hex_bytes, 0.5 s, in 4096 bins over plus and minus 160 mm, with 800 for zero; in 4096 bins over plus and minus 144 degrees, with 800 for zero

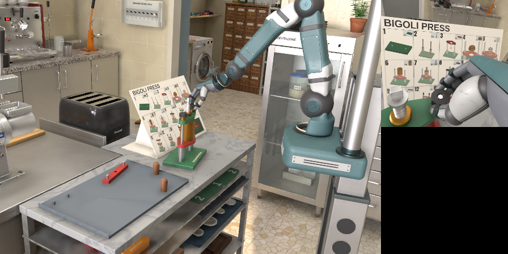R 37 459 1576, -44 87 -23, -45 1 89, 21, tips 15 28 124, 24 64 126, 6 64 125. Base. Camera 670, 2 33 94, 100 -6 0

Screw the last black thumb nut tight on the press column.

8008008008008008009C07B664987882093C83F80190C83C800800800
